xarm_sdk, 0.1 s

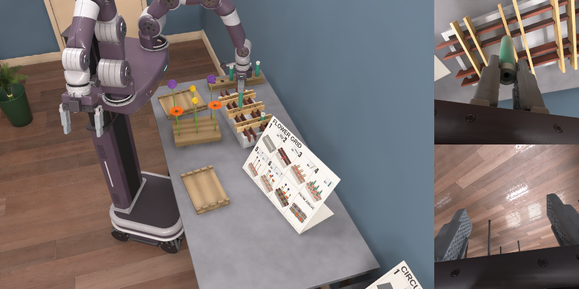R 103 -498 574, 5 -35 -94, 99 14 0, 94. L 457 233 255, -1 1 -100, -13 99 1, 21. Base. Camera 737 -1248 1442, -18 67 -72, 97 26 0
right.set_servo_cartesian([103.1, -498.2, 574.5, -179.8, 20.7, 98.0])
right.set_gripper_position(850)
left.set_servo_cartesian([456.9, 233.3, 255.0, 179.7, -0.4, -172.7])
left.set_gripper_position(187)
base.move(0.0, 0.0, 0.0)

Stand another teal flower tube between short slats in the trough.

right.set_servo_cartesian([103.3, -498.5, 574.3, -179.9, 20.6, 97.9])
left.set_servo_cartesian([484.6, 192.0, 246.8, 179.8, -0.3, -178.9])
left.set_gripper_position(96)
base.move(0.1, 0.0, 0.0)
